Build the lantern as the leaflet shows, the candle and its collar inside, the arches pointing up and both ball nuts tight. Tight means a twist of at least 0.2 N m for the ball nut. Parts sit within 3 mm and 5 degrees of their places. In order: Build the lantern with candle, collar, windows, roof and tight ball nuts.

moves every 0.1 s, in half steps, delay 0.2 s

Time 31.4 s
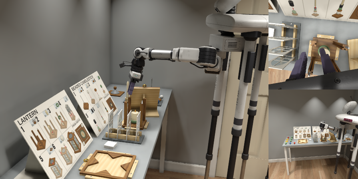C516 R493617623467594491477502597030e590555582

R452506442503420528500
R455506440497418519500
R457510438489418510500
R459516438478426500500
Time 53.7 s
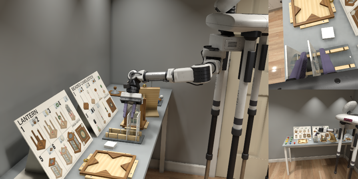C516 R495638585486577438402500522024e582576581

hold
hold
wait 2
R498480499
R497456498
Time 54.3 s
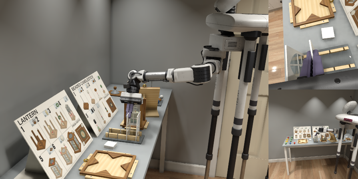C516 R494638585486577438402500522002e582576581

R488432492
R475420484
R457416474
R446418470
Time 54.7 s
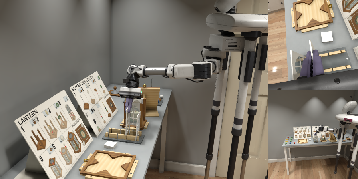C516 R492626584486577438402500522002e582570581

R442424467
R447430468
R460444474
R473462483
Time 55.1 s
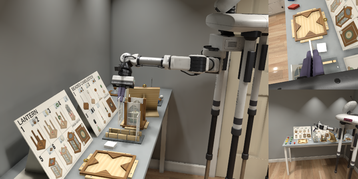C516 R481610578486578438402500522002e575564586

R485482493
hold
R498500499
hold
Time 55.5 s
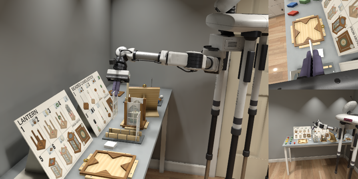C516 R477605575486577438402500522002e573562588

B500499499
B499495491
B496488477
B493478461
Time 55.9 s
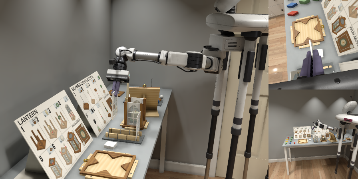C516 R476605577486577438403500523002e573562589

B491470447
B489465438
B488463433
B488463434
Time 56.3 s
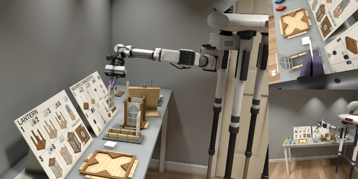C516 R468605617477577441407500536002e565562616

B489466440
B491472450
B494480464
R501500496 B497490480
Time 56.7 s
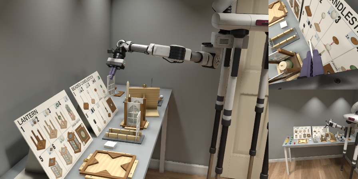C516 R465605669467577445414500551002e560562650

hold
hold
hold
hold
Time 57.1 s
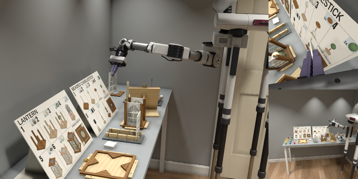C516 R466605678466577447416500554002e560562657

hold
hold
hold
R508496481
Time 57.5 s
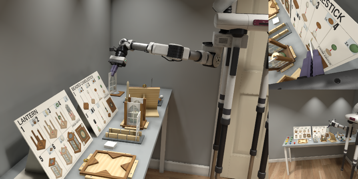C516 R466605678466577447416500554002e560562657

R517490459500498500500
R527482429500496500500
R533476412500492500500
R544470400500488500500
R555466400500484500500
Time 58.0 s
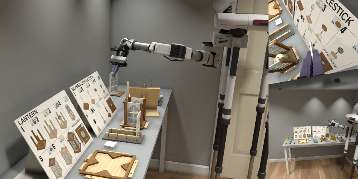C516 R469603668466577446415500553002e567560650

R568462403500482500500
R579462408501480498500
R586464415501478498500
R592464424500478500500
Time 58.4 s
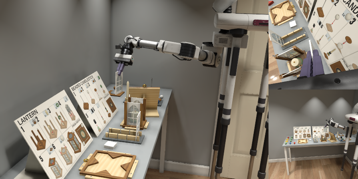C516 R481596648472577443410500543002e580556640

R600468434500480500500
R605472442500482500500
R607480453501484498500
R604492465501488498500
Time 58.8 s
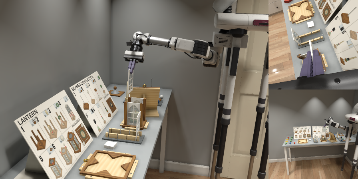C516 R500589633481577440405499530002e597552632

R582512480499492497500
R557532494
R525542502500498500500
R503540502
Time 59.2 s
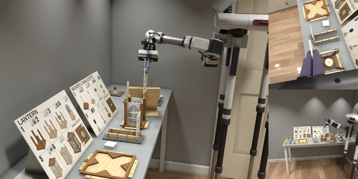C516 R519588627485577438403500523002e612552628

R497524501
R497510501
hold
R500500500
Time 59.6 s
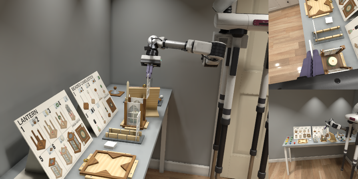C516 R521595627486577438403500522002e612554627

R497502501
R485508505
R471514508
R468520508
R475520505
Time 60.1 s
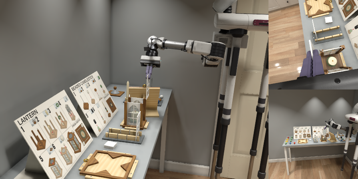C516 R519596627486577438403500522002e609555627

R487512501
R497504501
hold
hold
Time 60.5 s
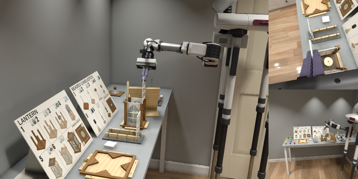C516 R515599628486577438403500522002e606556628

R500508500
R500514500
R500516500
R500514500
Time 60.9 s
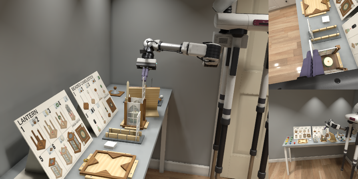C516 R515600628486577438403500522002e606557627

R500510500
hold
hold
hold
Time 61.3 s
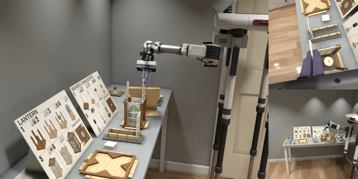C516 R515603628486577438403500522002e606558627

R500520500
R500542500
R499564502
R499570502
R501576503
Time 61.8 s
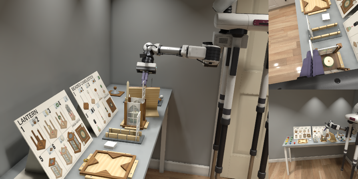C516 R515608628486577438403500522002e606561626

R500576500
R500576500
R500570500501500498500
R500556500
